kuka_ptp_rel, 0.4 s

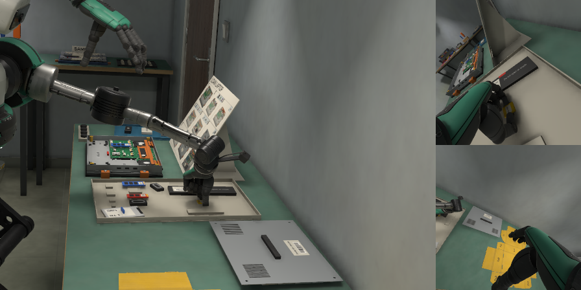R joints 8 136 41 107 121 -74 43, 438 -196 444, 0 0 -100, 100 0 0, 96, tips 15 -12 123, 21 106 124, 4 106 125, -13 107 122, -28 104 102. L joints 85 7 -84 35 52 -108 135, 619 200 0, 0 0 -100, 32 -95 0, 8, tips 18 -30 107, 18 -63 108, 6 -44 68, -9 -40 61, -21 -40 55. Torso joints 211. Base. Camera 729 -1482 658, -4 96 -27, 99 7 8

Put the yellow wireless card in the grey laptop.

R: PTP_REL {A1 0.14, A2 -0.08, A3 0.00, A4 0.11, A5 0.00, A6 -0.06, A7 0.04}
L: PTP_REL {A1 0.69, A2 1.20, A3 0.51, A4 2.44, A5 0.12, A6 -1.57, A7 0.47}
L: GRIP(0.0)
L: SET_middle({middle_x 0.0, middle_y 0.0, middle_z -1.5})
L: SET_ring({ring_x -0.9, ring_y -1.0, ring_z -1.2})
L: SET_little({little_x -0.3, little_y -0.3, little_z -1.0})
